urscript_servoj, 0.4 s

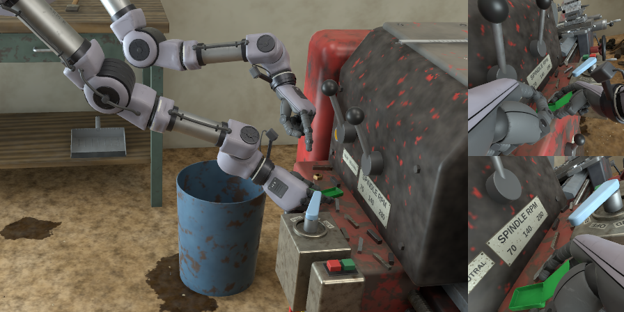R joints 33 -13 38 112 17 -39, 712 -43 7, 72 53 -45, 53 -84 -12, 24, tips 16 19 124, 23 73 126, 5 44 70, -11 40 62, -27 38 56. L joints 31 -10 70 27 -71 -24, 624 57 89, -9 -34 -94, -85 51 -10, 0, tips 32 -78 95, 26 -110 122, 5 -40 64, -11 -37 59, -27 -36 55. Torso joints 536. Base. Camera 652 -1373 744, -10 89 -44, 99 14 6
servoj([0.5838, -0.2197, 0.6711, 1.9635, 0.2940, -0.6755]) # right
rq_move(191) # right
set_thumb([0.016, 0.019, 0.124]) # right
set_index([0.023, 0.073, 0.126]) # right
set_middle([0.005, 0.044, 0.070]) # right
set_ring([-0.011, 0.040, 0.062]) # right
set_little([-0.027, 0.038, 0.056]) # right
servoj([0.5495, -0.1796, 1.2286, 0.4659, -1.2478, -0.4165]) # left
rq_move(255) # left
set_thumb([0.032, -0.078, 0.095]) # left
set_index([0.026, -0.110, 0.122]) # left
set_middle([0.005, -0.040, 0.064]) # left
set_ring([-0.011, -0.037, 0.059]) # left
set_little([-0.027, -0.036, 0.055]) # left
set_torso([0.536])
set_base([0.000, 0.000, 0.0000])

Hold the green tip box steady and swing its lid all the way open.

servoj([0.4218, -0.1831, 0.9237, 2.2693, 0.2913, -0.9742]) # right
rq_move(193) # right
set_thumb([0.015, 0.020, 0.124]) # right
set_index([0.023, 0.072, 0.126]) # right
set_middle([0.005, 0.044, 0.074]) # right
set_ring([-0.011, 0.040, 0.066]) # right
set_little([-0.027, 0.038, 0.059]) # right
servoj([0.3760, -0.1608, 1.4992, 0.4678, -1.2621, -0.3982]) # left
set_little([-0.027, -0.036, 0.054]) # left
set_base([0.000, 0.000, 0.0001])
